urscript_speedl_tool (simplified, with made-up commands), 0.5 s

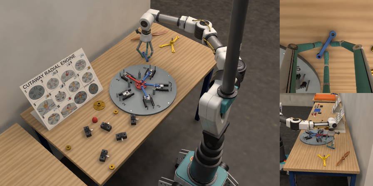R 36 1332 1504, 0 100 0, 95 0 30, 28, tips 0 -20 200, 17 10 200, -17 10 200. Base. Camera 1346, 0 76 65, 100 1 0

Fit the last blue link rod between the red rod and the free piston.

speedl(in_tool([0.000, 0.000, 0.000, 0.00, 0.00, 0.00]), a=5)
rq_move(230)
set_thumb([0.000, 0.009, 0.000])
set_index([-0.008, -0.006, 0.000])
set_middle([0.008, -0.006, 0.000])
set_base([0.000, 0.000, 0.000])
